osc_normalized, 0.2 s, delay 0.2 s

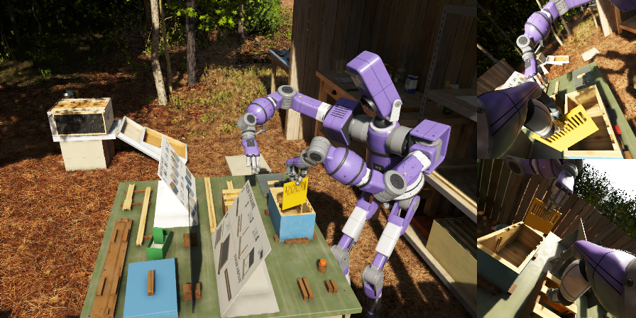R 506 -343 213, 7 11 -99, 55 83 13, 29, tips 15 24 124, 23 69 125, 6 69 125, -10 40 67. L 519 -93 269, -2 -7 -100, 19 98 -7, 0, tips 15 -40 124, 23 -52 125, 6 -53 125, -10 -43 56. Base. Camera 1542 707 988, -60 -67 -44, -75 66 1

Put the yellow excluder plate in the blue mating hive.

[0.000, 0.000, 0.000, 0.000, 0.000, 0.000, 0.38, 0.000, 0.000, 0.000, 0.000, 0.000, 0.000, 0.000, 0.000, 0.000, 0.000, 0.000, 0.000, -0.148, -0.168, -0.008, -0.002, 0.000, -0.204, 1.00, 0.000, 0.000, 0.000, 0.000, 0.000, 0.000, 0.000, 0.000, 0.000, 0.000, 0.000, 0.000, 0.000, 0.000, 0.000]
